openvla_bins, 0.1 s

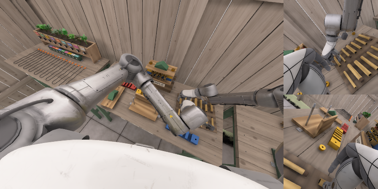R 344 56 819, -4 55 84, -93 -33 17, 13, tips 15 30 134, 17 70 135, 7 47 81, -11 43 71. L 265 117 589, 1 53 85, -41 77 -48, 51, tips 11 -5 134, 16 -97 136, 7 -47 81, -11 -44 71. Base. Camera 770, 0 -55 -83

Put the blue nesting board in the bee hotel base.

128 128 128 128 128 128 27 127 124 129 127 132 129 128 129 129 128 128 129 133 147 136 128 129 131 84 128 128 128 128 128 128 128 128 128 128 128 128 128 128 128
